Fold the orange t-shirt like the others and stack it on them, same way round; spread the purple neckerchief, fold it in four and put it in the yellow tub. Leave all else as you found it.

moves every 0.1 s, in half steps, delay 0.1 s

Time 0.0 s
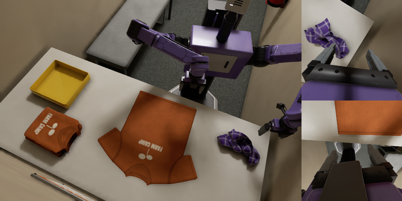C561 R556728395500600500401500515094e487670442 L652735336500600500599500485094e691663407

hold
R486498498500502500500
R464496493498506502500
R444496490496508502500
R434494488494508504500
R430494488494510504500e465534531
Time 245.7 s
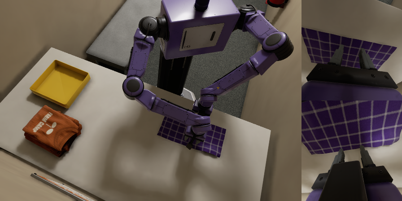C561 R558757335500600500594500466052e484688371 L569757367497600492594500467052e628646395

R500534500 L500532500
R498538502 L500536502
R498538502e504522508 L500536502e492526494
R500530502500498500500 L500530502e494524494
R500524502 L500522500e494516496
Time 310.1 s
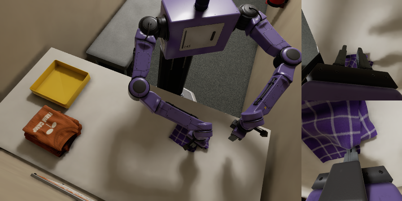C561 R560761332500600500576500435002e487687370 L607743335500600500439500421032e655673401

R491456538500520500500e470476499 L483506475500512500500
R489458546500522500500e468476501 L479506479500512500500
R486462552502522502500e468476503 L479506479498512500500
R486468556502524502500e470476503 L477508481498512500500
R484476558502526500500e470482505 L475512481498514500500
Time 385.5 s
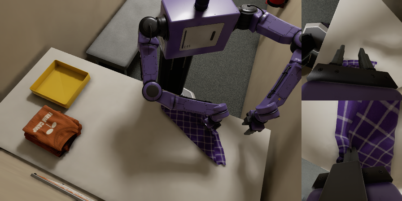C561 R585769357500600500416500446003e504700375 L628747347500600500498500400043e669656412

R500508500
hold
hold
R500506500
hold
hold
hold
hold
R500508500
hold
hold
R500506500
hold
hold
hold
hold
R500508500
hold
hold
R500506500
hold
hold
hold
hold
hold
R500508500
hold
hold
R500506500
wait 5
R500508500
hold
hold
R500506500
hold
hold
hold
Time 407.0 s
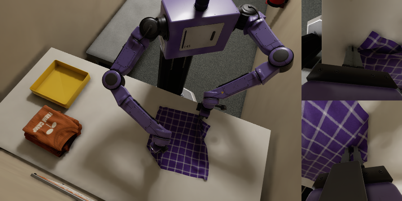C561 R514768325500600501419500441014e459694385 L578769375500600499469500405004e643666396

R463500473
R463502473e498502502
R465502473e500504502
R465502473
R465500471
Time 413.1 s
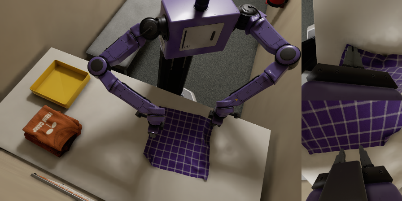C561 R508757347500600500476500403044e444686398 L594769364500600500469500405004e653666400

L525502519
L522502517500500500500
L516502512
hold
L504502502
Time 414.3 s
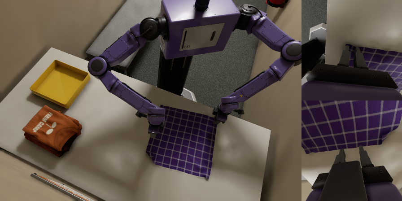C561 R509758347500600500476500403044e444686398 L598764366500600500470500405044e657661402

R504506504 L485470456e484496492
R504506504 L484476445500498500500e478506487
R504506502 L482482439
R502506504 L480486437
R502506504 L478490435500498500500
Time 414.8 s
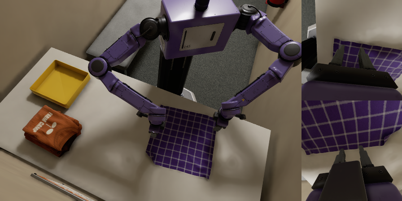C561 R510759348500600500476500403044e444687397 L594759354500600501471501404044e651662399

R502506504 L478496433
R502508502 L476502433498496500500
R502508502 L476506433
R502510502 L478506435498496500500
R502512504 L480512441500496500500e448540488
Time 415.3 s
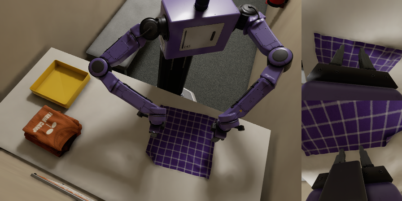C561 R510761349500600500476500403044e444688397 L589759340500600501473501404044e642666395

R502520504 L481522451
R502526504 L485532462498496500500
R502532502 L493540476498498500500
R502532502 L496542486
R502522502 L500530496
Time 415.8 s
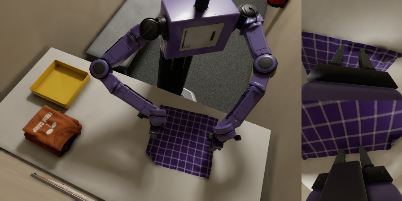C561 R510767349500600500476500403044e445690397 L586766330500600501475501403044e629677393

L500514498
R500500500
L500500500
hold
R500500500
R500502502 L500502498
R502504502 L498504496
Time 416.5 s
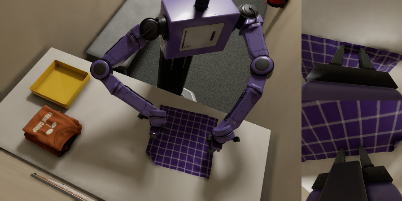C561 R510768349500600500476500403044e445690397 L585768330500600500475500403044e628678393

R502506502 L498504496
R500506502 L498504498
R500506502
R500508502 L500504500
hold
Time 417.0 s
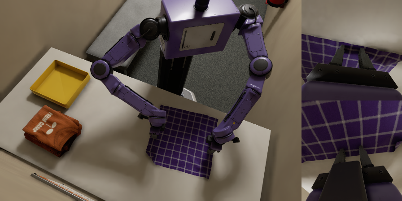C561 R511769350500600500476500403044e446690397 L585769329500600500475500403044e626679393

R500506500 L500504500
hold
R500506500500500500490 L500506500500500500490
R500506500500500500490 L500506500500500500490
R500506500500500500503
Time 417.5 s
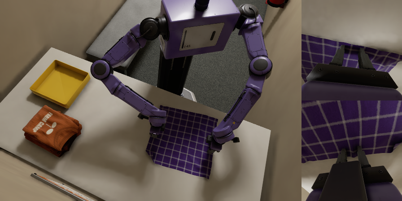C561 R511769350500600500476500403035e446690397 L585769329500600500475500403034e626679393

L500506500500500500503
R500506500500500500495 L500506500500500500495
L500506500502500500490
L500506500502500500497
L500506500500500500504
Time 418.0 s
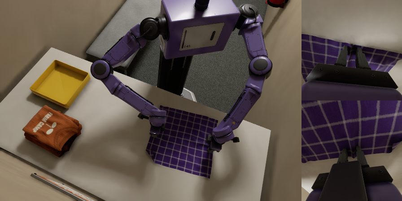C561 R511769350500600500476500403030e446690397 L585769329500600500475500403029e626679393

R498508500500502500492 L500506500500500500493
L500506500500500500490
R498506500500500500500 L500506500502500500490
L500506500500500500503
R500506500500500500490 L500506500500500500490
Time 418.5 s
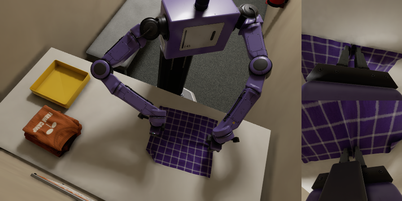C561 R511769350500600500475500403022e446690397 L585769330500600500475500403024e626679393

R500506500500500500490 L500506500500500500490
R500508500500500500494 L500506500502500500490
R500506500500500500494 L500506500502500500493
L502506500500500502493
hold
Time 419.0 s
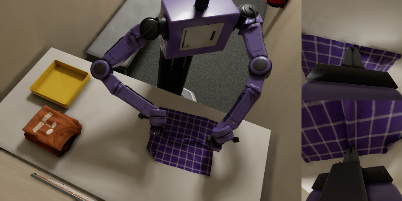C561 R511769350500600499475499403005e446690397 L585769330500600500475500403004e626679393

R500508500 L502506498500500500500
hold
hold
R500506500
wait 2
R500508500 L500508500
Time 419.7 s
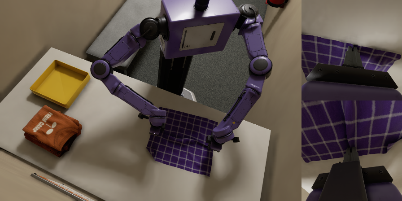C561 R511769350500600499475499403004e446690397 L585769330500600500475500403003e626679393

hold
L500506500
R500506500
hold
hold
R500508500
hold
hold
R500506500 L500508498
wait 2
R500508500 L500506500
hold
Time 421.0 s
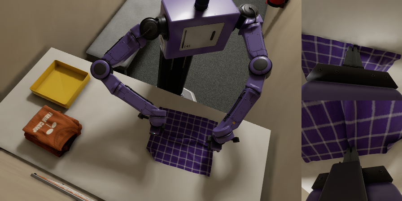C561 R511769350500600499475499403004e446690397 L585769329500600500475500403003e626679393

hold
hold
R500506500
hold
L500508500
R500508500
L500506500
hold
R500506500
hold
L500508500
R500508500
L500506500
hold
hold
R500506500
L500508500
hold
R500508500 L500506500
hold
hold
hold
R500506500
L500508500
hold
R500508500 L500506500
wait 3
R500506500
hold
hold
R500492500 L500492500
R500478500502502498500 L500478500502502500500
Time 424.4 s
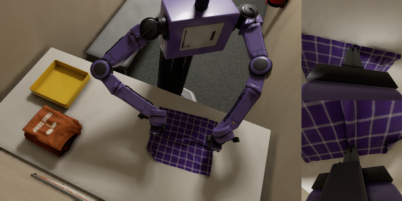C561 R511769350500600500475500403003e445690397 L585769330500600500475500403003e627678393

R500464500502502498495 L502464498502502500495
R498456500 L502456500500502502500
R498452502498502500500 L502452500
R498452500 L502450500498502502500
R500450498496500502500 L500450500496502500500
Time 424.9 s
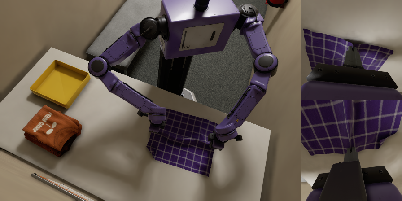C561 R510759350501600499474499404002e443685398 L585759329499600500474499403002e630671393

R498448498496500502500 L500448498496500502500
R498446500494500502500e492486506 L500444498494500502500e522468503
R498444498494500502500e492488506 L500442498494500502500e524470503
R498444498494500502500 L500442498494500502500
R500442496494500502500 L500442496494500502500
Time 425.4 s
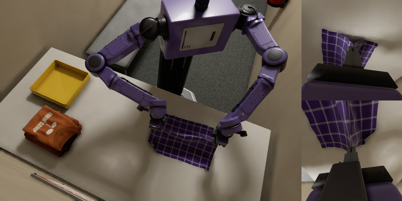C561 R510747349499600495474495404002e441682399 L585747329498600495474495404002e635664393

R500440494492502504500 L500440492492502502500
R498440492490502504500 L500440490490502504500
R498440490488502504500 L500440484490502504500
R500442488488502504500 L499442480488502504500
R501446482486504504500 L497446472486504504500e508482504
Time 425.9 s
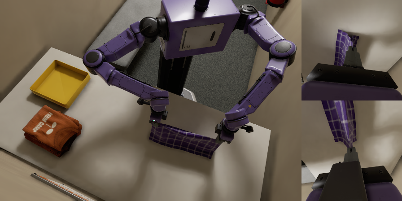C561 R510732347497599487473486405002e440677399 L585732326496599487473486405002e639654395

R499454476486506506500 L497454464484504504500e506492502
R499464470486506506500 L495464454484506506500
R499472464486506506500e508508488 L494474448486506506500
R499482462486506504500e510508488 L492482444486506506500
R497488462486508504500 L492488444486506504500
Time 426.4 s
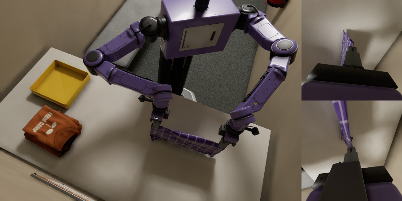C561 R509724340492597476469474408002e442676396 L584724315491597476469474408002e638655395

R499494464488506504500 L492494446486506504500
R499498466490506504500 L494498448488506504500
R499500466490506504500 L494500450490506504500
R499502468492506504500 L493504454492506504500
R499506470492506504500 L493506456492506502500
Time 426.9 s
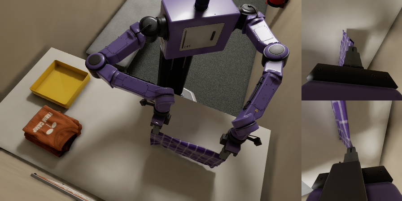C561 R509723332487594468465466413002e444677393 L582723303487594469466466412002e630659393

R499508474494504502500 L493508462494504502500
R500506484 L497504476
L498502490
R500500500 L500500498498500500500
hold
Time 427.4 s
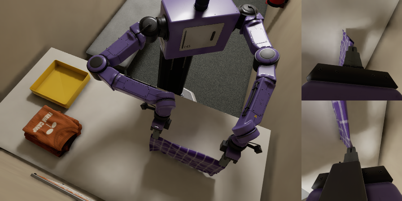C561 R509724328486593466464464414002e446678392 L581724298485593466464463414002e624663392

hold
hold
hold
hold
hold
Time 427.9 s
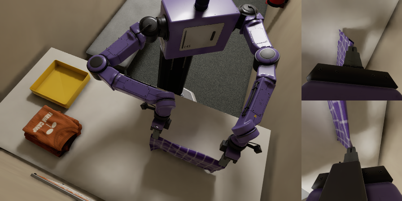C561 R509724328486593466464464414002e446678392 L581724298485593466464463414002e624663392

hold
hold
hold
hold
hold
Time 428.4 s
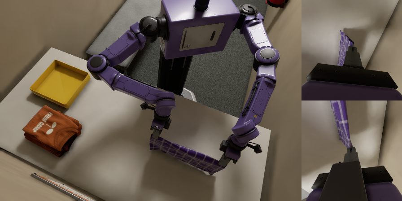C561 R509724328486593466464464414002e446678392 L581724298485593466464463414002e624663392

hold
hold
hold
hold
hold
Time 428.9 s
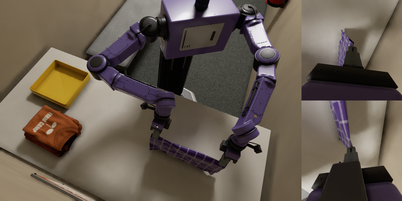C561 R509724328486593466464464414002e446678392 L581724298485593466464463414002e624663392

hold
hold
hold
hold
hold
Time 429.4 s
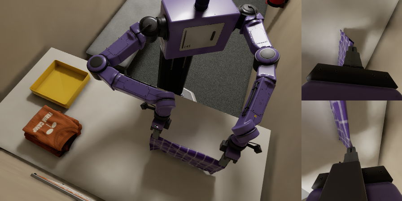C561 R509724328486593466464464414002e446678392 L581724298485593466464463414002e624663392

hold
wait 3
R504508508498502502500 L504508508498502500500
R508518514496502502500 L506516516
R511524522496500502500 L509522524496502502500
R513524526496500502500e498516506 L511522526
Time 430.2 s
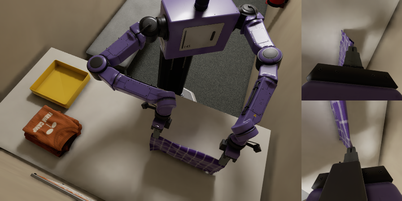C561 R510727330485592465464462415002e446679392 L582727300485592465464462415002e629662393

R513524530496500502500 L513524530496500502500
R513522532496500502500 L513522532e548496511
R513522534496500502500 L513522534498500502500e548494513
R515522536 L515522536498500502500e546496513
R517524539498500502500 L517524539496500502500
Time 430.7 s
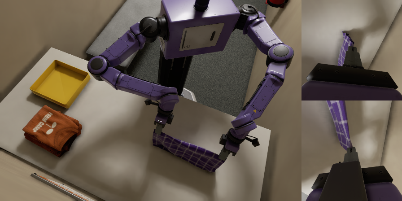C561 R513732337484591462464459416002e445681393 L585732307484591463464459416002e638661394

R517524539496500502500 L517524539
R515528538496500502500 L515528538496500502500
R515530536496500502500 L515530536496500502500
R515534536496500502500 L515534536496500502500
R517536535496500502500 L515534534496500502500
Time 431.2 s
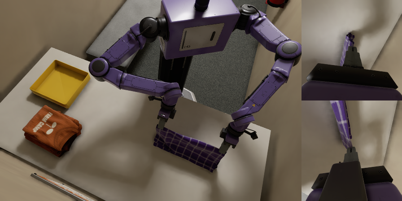C561 R517739347482590459465455418002e446684393 L589739316483590459465455418002e649659398

R515536536496500502500 L515536536496500502500
R515536536496500502500 L515538536496500502500e528508513
R515536536496500502500 L515538536e530512515
R515538536496500502500 L515538536496500502500
R515536534494500502500 L515536534496500502500
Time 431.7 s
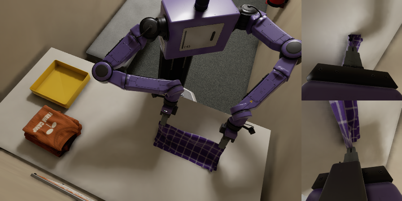C561 R520748355481588456466452419002e449689393 L593748325481588456466452419002e656660401

R515536534494500502500e514532502 L515536536494500502500
R515534534494500502500 L515534534494500502500
R515536536496500502500 L513534534494500502500
R513534534494500502500 L515534534496500502500
R513534534494500502500 L513534534496500504500
